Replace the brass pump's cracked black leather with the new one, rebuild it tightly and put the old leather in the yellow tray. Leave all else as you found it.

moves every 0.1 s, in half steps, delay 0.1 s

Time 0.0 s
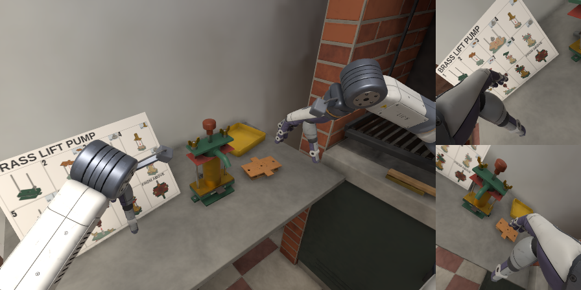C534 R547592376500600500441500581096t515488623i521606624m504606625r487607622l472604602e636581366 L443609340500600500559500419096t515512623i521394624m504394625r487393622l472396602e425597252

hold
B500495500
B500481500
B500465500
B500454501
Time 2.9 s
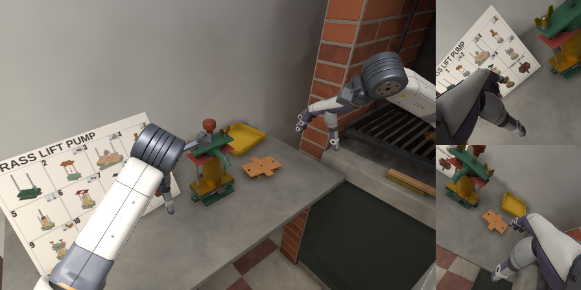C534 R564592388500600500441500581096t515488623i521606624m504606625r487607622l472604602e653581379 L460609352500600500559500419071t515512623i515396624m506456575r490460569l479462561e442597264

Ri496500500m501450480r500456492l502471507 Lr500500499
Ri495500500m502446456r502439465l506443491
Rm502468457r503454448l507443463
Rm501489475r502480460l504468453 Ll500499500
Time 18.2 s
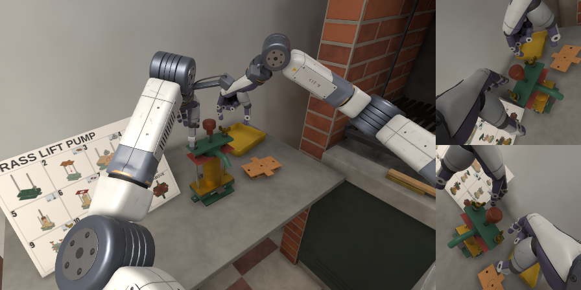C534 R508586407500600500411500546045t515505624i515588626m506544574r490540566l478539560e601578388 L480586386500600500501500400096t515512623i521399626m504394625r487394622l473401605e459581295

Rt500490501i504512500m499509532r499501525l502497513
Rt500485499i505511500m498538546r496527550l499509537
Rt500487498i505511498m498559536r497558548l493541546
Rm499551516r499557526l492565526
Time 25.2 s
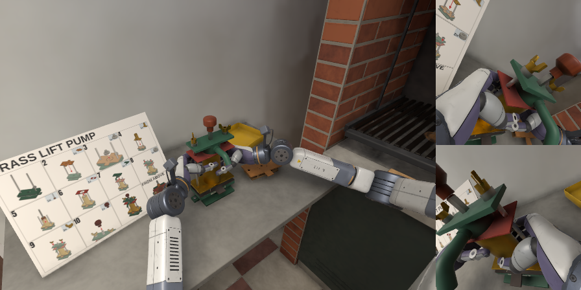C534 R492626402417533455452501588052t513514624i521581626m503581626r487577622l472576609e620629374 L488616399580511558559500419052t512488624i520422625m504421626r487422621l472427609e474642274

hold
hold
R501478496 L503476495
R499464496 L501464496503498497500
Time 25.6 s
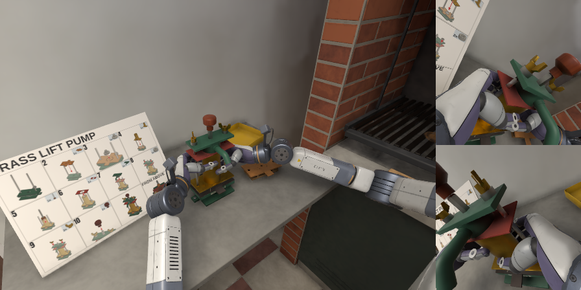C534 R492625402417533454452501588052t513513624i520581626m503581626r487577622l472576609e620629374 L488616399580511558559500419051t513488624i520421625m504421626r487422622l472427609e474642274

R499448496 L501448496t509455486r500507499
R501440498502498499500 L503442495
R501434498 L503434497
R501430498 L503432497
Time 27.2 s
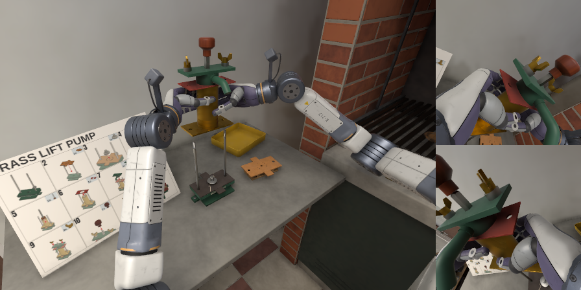C534 R491572401418534453451500587052t514513624i520580625m503580626r487576622l472576609e609606385 L487562398580510559559500420051t515487624i520421625m504421626r487422622l472427609e464616289

R460482431501494502500 L461484426499492498500
R452490419501492502500 L454492412499492498500
R450494413501492502500 L452496406499490498500
R453496414500492500500 L455498407500490500500
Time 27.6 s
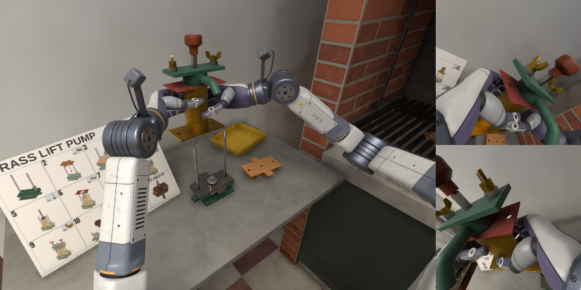C534 R485570390420533450447500585052t514513624i520580626m503580626r487576622l472576609e603605385 L480560387577510562563500422051t515487624i520421625m504421626r487422622l472427609e458618281

R453496414500492500500 L455498409500490500500
R451496417500492500500 L453498410500492500500
R451494415501492502500e441506485 L453496410499492498500
R451494415501492502500 L453498410501490498500
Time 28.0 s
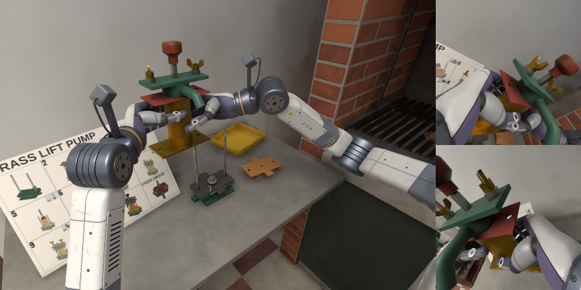C534 R474571372424534444441501581052t514513624i520580626m503580626r487576622l472576609e593605383 L470561369573510568568500427051t515487624i520421625m504421626r487422622l472427609e453622268

R453496414501492502500 L455498409500490500500
R453500416500492500500 L456502411500490500500
R456514419500494500500 L459516414500492500500
R461534428500494500500 L462536424499492498500
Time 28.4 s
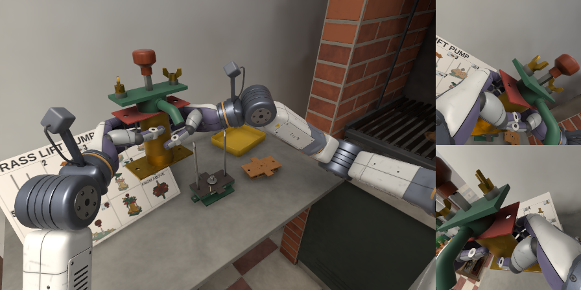C534 R465571356427534440436501577052t514513624i520580626m503580626r487576622l472576609e582606380 L461562352568510572573500431051t515487624i520421625m504421626r487422622l472427609e449624253

R471562446501496502500 L474562443t508456486m500515496
R484580467 L485582465499496498500
R496592487501500502500 L497594484500498500500
R503594497 L503596495
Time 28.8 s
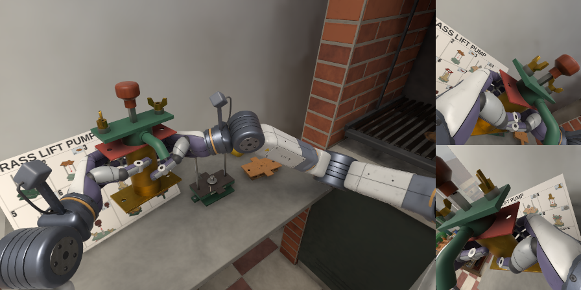C534 R459585346429534438434501575052t514513624i520580626m503580626r487576622l472576609e578612376 L455575343566510574575500433051t515487624i520421625m503421626r487422622l472427609e453632237

R504596499e526564477 L506598498
R504598499 L506600498
R504598499500500500500 L505600496
R504598499 L505600496
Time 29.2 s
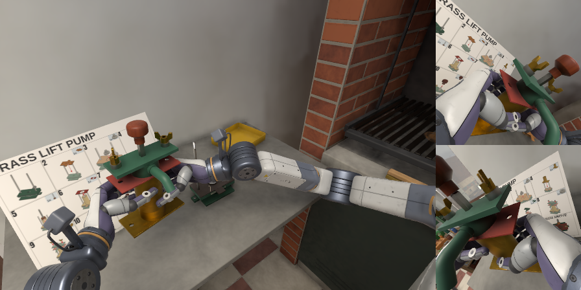C534 R459604346429533438434500575052t514513624i520580626m503580626r487576622l472576609e583624372 L455594343566510574575501434051t515487624i520421625m503421626r486422622l472427609e461641229

R506596498 L506598498
R505594496 L506596498
R504588499 L506592498
R503578497 L503582497
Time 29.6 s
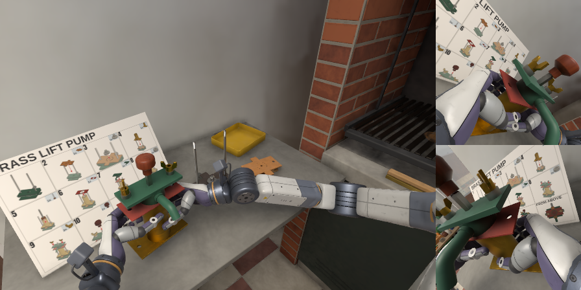C534 R459624346429534438434500575052t514513624i520580626m503580626r487576622l472576609e588632368 L455614343566510574575501434051t515487624i520421625m503421626r486422622l472427609e470648223

R504556499 L503560497
R503538497 L505540496
R504520499 L505522496
R503514497 L506516498t507456486
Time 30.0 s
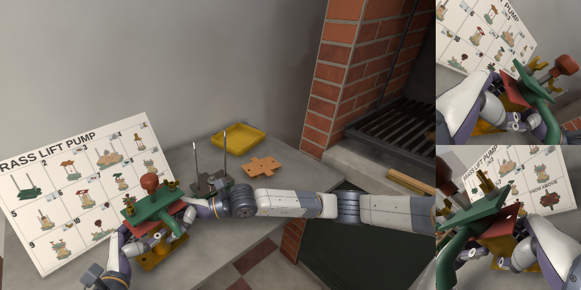C534 R459636346430534438434501575052t514513624i520580626m503580626r487576622l472576609e591637364 L455626343566510574575501434051t515487624i520421625m503421626r486422622l472427609e476652221

R504512499 L504514499
R502512499 L504514499
L503508497
hold
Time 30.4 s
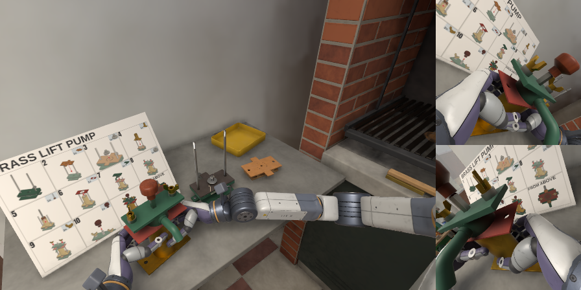C534 R459639347429534438434500575052t514513624i520580626m503580626r487576621l472576609e591638364 L455629342566510575575501434051t515487624i520421625m503421626r486422622l472427609e478653221

hold
R501500498t506535492i501481497m501489498r500496500 L504502499t505466492i501519496m501512497r501505499
Rt502512499i500494500m500496500r500499500 Lt502488499i500507499m500504499r500502500
R504498499t500499500i500501500m500501500r500501500l500501500 L501500498t500501500i500499500m500499500r500499500l500499500
R504496501t500497500i499503500m500503500r500503500l500504500 L501498498t500503500i499497500m500497500r500497500l500496500
R504496501t500496500i500505500m500505500r500505500l500506500 L501496496t500504499i500495500m500495500r500495500l500494500
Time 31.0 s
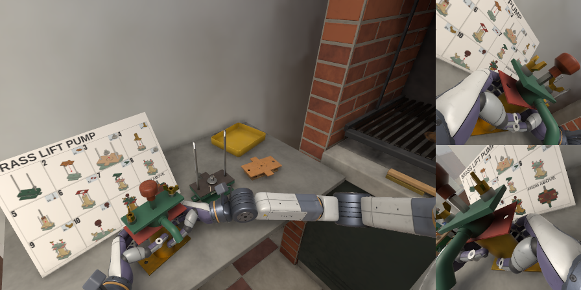C534 R460638347429533438434500575055t513511625i520582626m503582626r487577621l472577610e591638364 L455629342566509575575501434055t514489624i520419625m503419626r487421622l472426609e478653221

R504498501t501483498i500516499m500516499r501517500l500513499 Lt501516499i500484500m500484500r500484500l500482499
R503500503t501477498i501523498m501524499r501525500l500520495 L497498497t501523498i501478499m500475499r500475500l500476495
R504500507t501483499i501516499m501516500r501521500l500517495 L494500495t500517499i501485499m500483499r501481499l500481494
R514502517m501507500r500510499 L485500484l500490495
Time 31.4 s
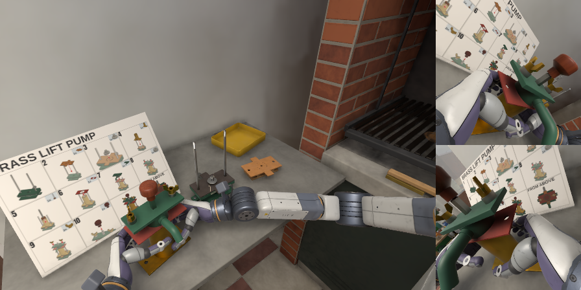C534 R460638347429533438434500575088t514496624i520599625m503598626r487594622l472592608e592638364 L455629342566510575575500434086t515504624i520403626m503403626r487404622l472407608e478652220

R527502527t501500500i500499500r500503500l500505497 L472504469t500500501i500498500m501500500
R543504545l500503498 L454504451
R553502557 L444502442498502501500
R552488559501500498500 L445488444493506504500
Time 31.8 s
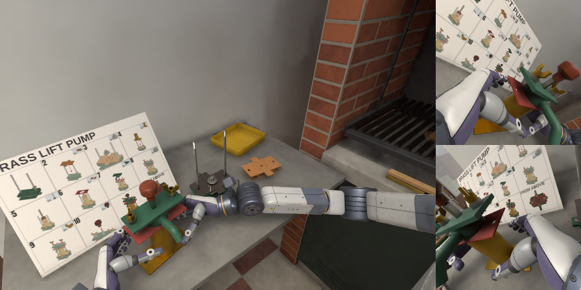C534 R465638352429533438434500575096t515489623i521604625m504605626r487605622l472600605e597636367 L450629337566510575575500434096t515511623i521395625m504396625r488395621l473400604e478651217

R545466551505500494500 L454466453490508509500
R532436536510500486500 L467440468482512518500
R522412523515498481500 L480422481477514526500
R510392512520496477500 L493416496470514532500
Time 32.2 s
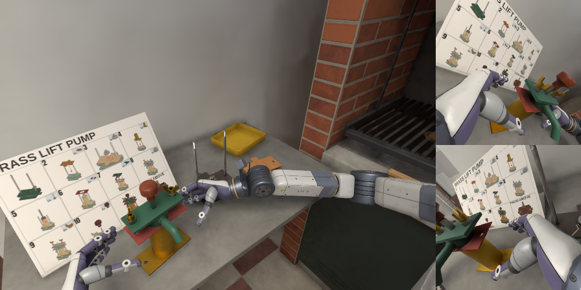C534 R474631362431540440435500576096t515489623i521604624m504605626r487605622l473600605e605628375 L441622327569521569571500430096t515510624i521396625m504396625r488395621l473400604e471645212

R502388506522496476500 L501424504469510535500
R496392499523496474500 L504432507467508537500
R493402492521498475500 L507438508469506537500
R491422490517498480500 L506442506473506534500
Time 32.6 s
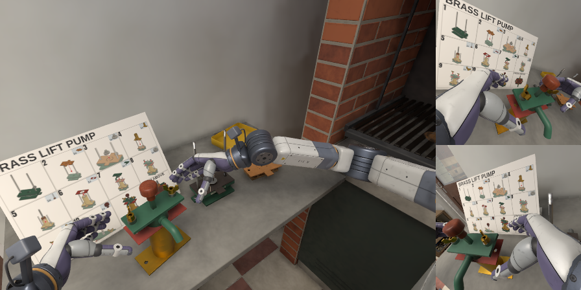C534 R474611363440558445433500574096t515489623i521604624m504605626r487605622l473600605e600611383 L441610327565550557566500425096t515510624i521396625m504396625r488395621l473400604e455628212

R494446494512498486500 L506452506477504528500
R497472497 L504470505484502517500
hold
hold
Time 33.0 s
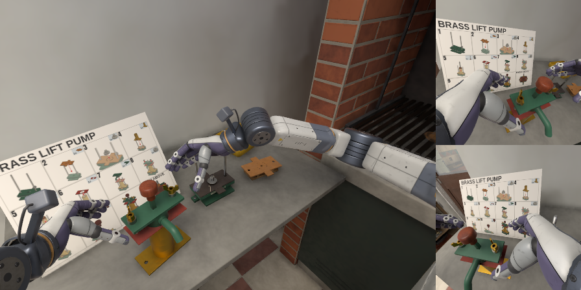C534 R474602362446567449432501573096t515489623i521604624m504605626r487605622l473600605e593600385 L442602327557567548564500423096t515510624i521396625m504396625r488395621l473400604e446616217

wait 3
Lm500501500
Li499500500m500515499r500509501l500499499
Lt500501500i497499500m500540487r500532497l501518505
Lt500502499i495499499m501553465r501558473l505549495
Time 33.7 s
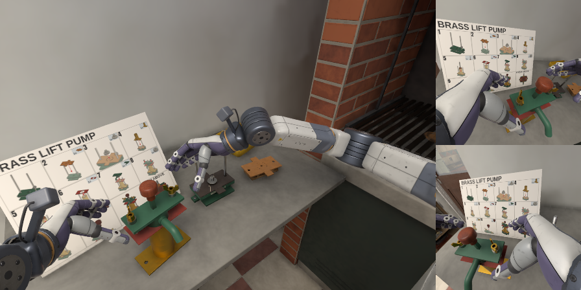C534 R474602362445567449432501573096t515489623i521604624m504605626r487605622l473600605e593600385 L442602328557567548564500423096t515510624i521395625m504401625r488397621l473400605e446616217

Lm502540454r502552449l506559469
Lm502518465r501528455l504537452
Li499497499r501505474
Lm500501495l500498484
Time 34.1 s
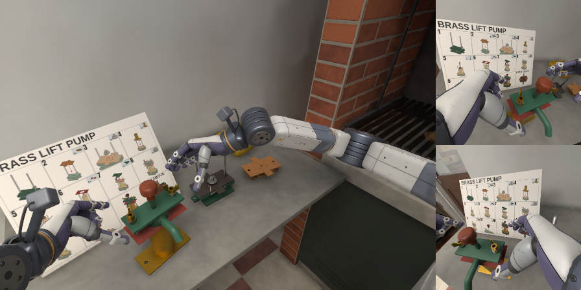C534 R474602362445567449432501573096t515489623i521604624m504605626r487605622l473600604e593600385 L442602328557567548564500423071t515512623i516397625m506454584r489459582l478459587e446616217

Ll500499496
Lr500500498l501500498
Ri501500500r500499500
Ri502501500r500481500l499499501
Rt500499500i502501500m501501500r501452488l502469504
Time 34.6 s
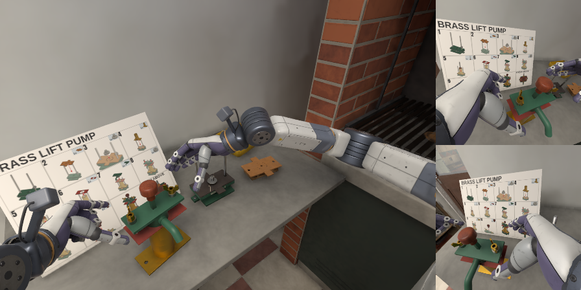C534 R474602362445567449432501573096t515489623i521604624m504605626r487605622l472600604e593600385 L442602328557567548564500423072t515512623i515394624m506456574r490460566l479461560e446616217

Ri502501500m502501500r502440458l507443486
Rt500499500r502459450l507446459
Rr501486465l500473456
Rr500499484l502497472
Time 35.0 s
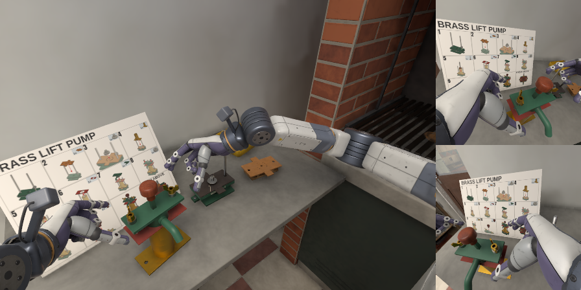C534 R474602362445567449432501573096t515488623i523605624m506606626r489544593l477552600e593600385 L442602328557567548564500423072t515512623i515394624m506456574r490460566l479461560e446616217

Rr500501493l502501492
Rr501500498l501500498
Rt500501500i500499500r501500498l500500498 L500498500t500498501i500501500
R499490509505502494500t500511501i500492501m500490499 L506488505495498506500t500482502i500511502
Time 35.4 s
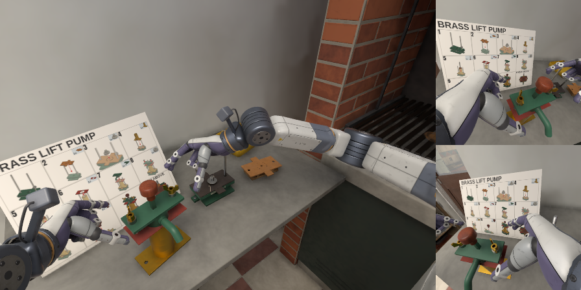C534 R474602362445567449432501573096t515488623i523606624m506606626r490540568l479539562e593600385 L442602328557567548564500423072t515512623i515394624m506456574r490460566l479461560e446616217

R496474522510504486500i500492501 L515470514487496512500i500512502
R495450537520508477500i500493501m500496500 L527448525478492524500i500515501
R494434550526510469500t500505501m500498501l501500499 L533430534471488530500t500490500i500511500
R501424565531512463500t500500501i500498500m500498500 L541422544469486535500t500488500i500510500
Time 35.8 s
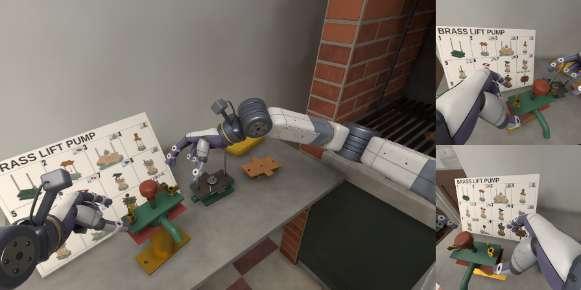C534 R473598366450573455434501575083t515498624i523597625m506597625r490540566l478539560e590593385 L444598330551574544566499425048t515495625i515408626m506456574r490460566l479461560e443611223

R510422572532510461500t500499500 L549422556467488537500t500487500i500511500
R530434577531506465500 L558436572469492535500t500490500i500511500
R556450581527500471500 L567452590474498531500t500491500i500512500
R580470582520496477500 L571474602479504525500t500491500i500511500
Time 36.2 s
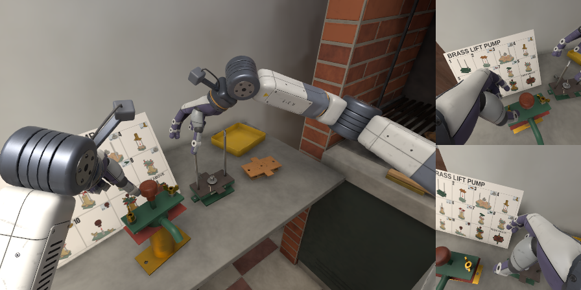C534 R475585379467591474439500579081t515499625i523595626m506595625r490540566l479539559e583574384 L451585339530591530572500430027t515481625i515423626m506456574r490460566l479461560e439598248

R591482579516492483500 L573490607483508520500t500495499i500508499l500500499
R596490575514488485500 L571500608486510517500t501480494i502522493m500500497r500500497l500500498
R598492573512488486500 L568502607488510514500t500494498i500508498m500500499r500500499l500500499
R598492573512488486500 L568502607488510516500t501486496i502514496m500500498r500500498l500499498
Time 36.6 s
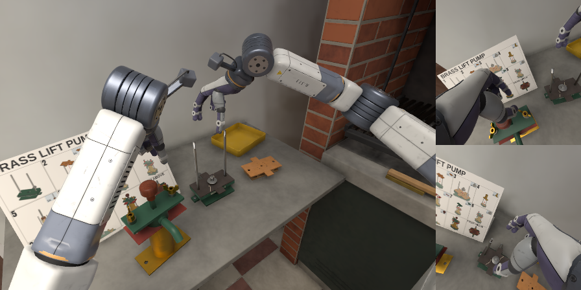C534 R492581395480597484435499576081t515498624i523595626m506595625r490540566l479539559e594569386 L464582358517597517569500427007t515470623i516438624m506456573r490460565l479461559e445588274

R598492574512488486500 L570502606488510516500t499509503i498489504m500500502r500500502l500500501
R598494573512486486500 L573502607488510516500
R596494573512488486500 L571502608490510514500e575432580
R593494570513488488500 L567506603490510514500e578434570
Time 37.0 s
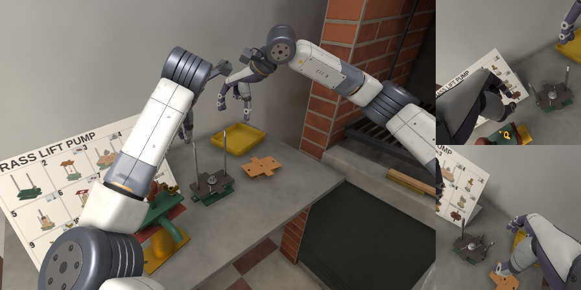C534 R511579409490599491429499570081t515498624i523595626m506595625r490540566l479539559e607569388 L477582378508599507564500423007t515469624i515438625m506456574r490460566l478461559e457580293

R590492567511488488500 L561510596490508514500i500499500
R575494554509490489500 L551530578490508514500
R555496544508494491500 L536554556491506513500
R531498526505496494500 L518586532491504513500
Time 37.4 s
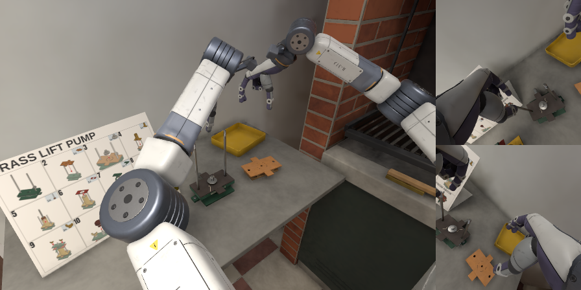C534 R528578422498600498424500565081t515498624i523595626m506595625r490540566l479539559e618568388 L488584396499600499559499419012t515472624i515435626m506456574r490460566l478461559e473570307

L506608513491500513500
R502500501 L501622504493500511500
L502624501496500507500e493562498
L501624502e489562493
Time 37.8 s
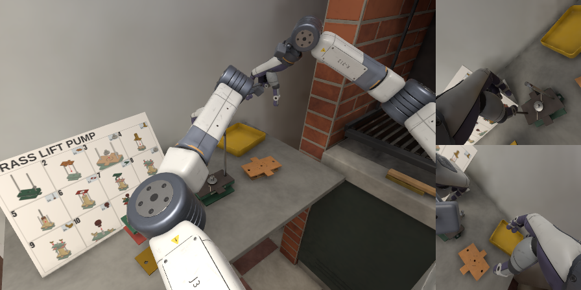C534 R532578426500600500422500563081t515498624i523595626m506595625r490540566l479539559e620568388 L490603400491599493558499419012t515473624i515435626m506456574r490460566l478461559e477578310

L500620500e491562492
L499606498500500500500e493554492
R498498499 L499588498
L500566500
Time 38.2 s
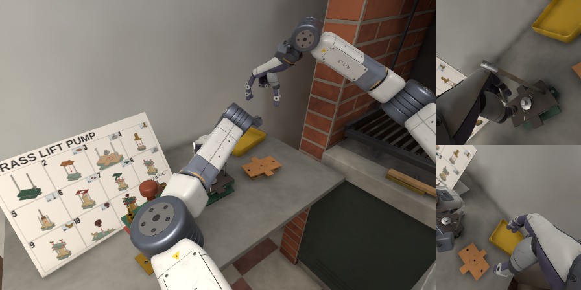C534 R532578426500600500423500563081t515498624i523595626m506595625r490540566l479539559e620569388 L490623400489599492558500419012t515473624i515435626m506456574r490460566l478461559e476590309

L500550500
L500532500
L500516500
hold
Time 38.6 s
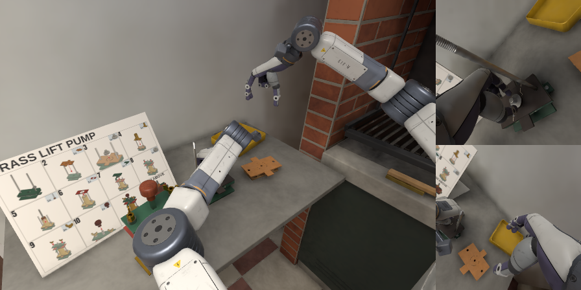C534 R532578426500600500423500563081t515498624i523595626m506595625r490540566l479539559e620569388 L490635400489599492558500419012t515473624i515435626m506456574r490460566l478461559e476595308

hold
Lt500498500i500502500
Lt500494500i500506500
hold
Lt500495500i501506500
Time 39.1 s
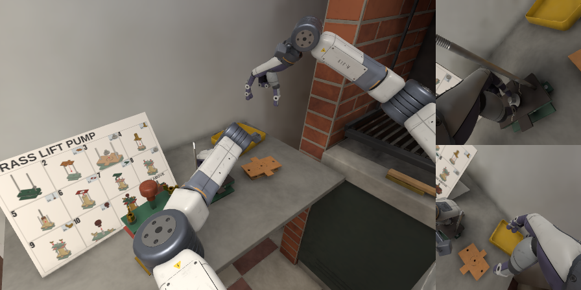C534 R532578426500600500423500563081t515498624i523595626m506595625r490540566l479539559e620569388 L490637400489599492558500419011t515472625i515436626m506456574r490460566l478461559e476596308

Lt500495500i501506500
Lt500499500i500502500
Lt501494498i501507497m500500499r500500499
Lt501489496i502512495m500500497r500500497l501499498
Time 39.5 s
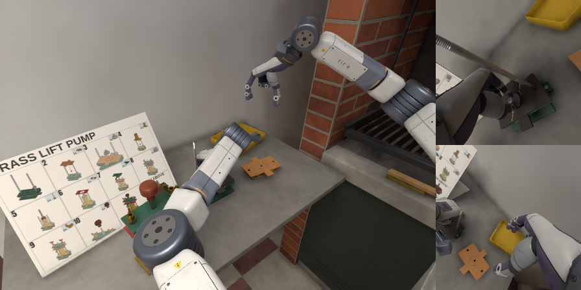C534 R532578426500600500423500563081t515498624i523595626m506595625r490540566l479539559e620569388 L490636400489599492558500419003t515467625i516441627m506456574r490460566l478461559e476596308

L500498500t502485495i503515494
L500486500m500500497r500500497l501499497
L500468500m500500497r500500497
L502444499m500500497r500500497l500500498
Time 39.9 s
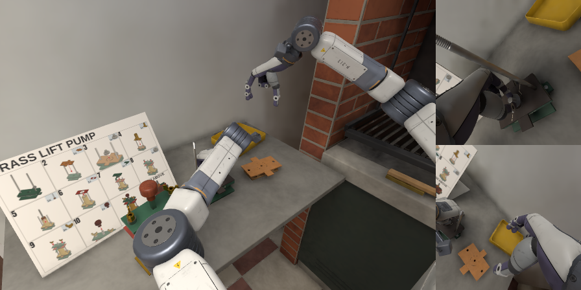C534 R532578426500600500423500563081t515498624i523595626m506595625r490540566l479539559e620569388 L490636400489599492558500419002t515466624i517442625m506456572r490460564l479460558e476595308

L502422499m500500497r500500497l500500498
L500398500
L500384500m500500497r500499497l500499498e504434507
L500376500501500498500e507430508
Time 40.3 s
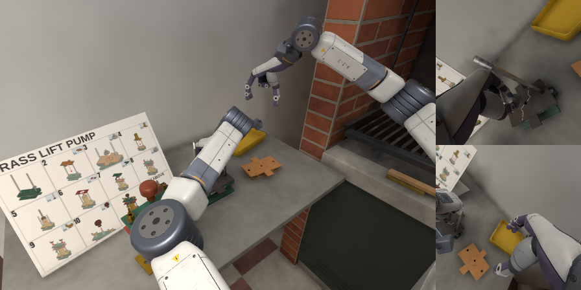C534 R532578426500600500423500563081t515498624i523595626m506595625r490540566l479539559e620569388 L491625400489599492558500419002t515466624i517442625m506456568r490460560l479460555e476589309

L500372500503500495500m500500497r500499498l500499498e507430502
L498376499506500492500e507436502
R500502500 L497378497507500489500m500499498r500499498l500499498e506438498
L492390494509502489500e498444494
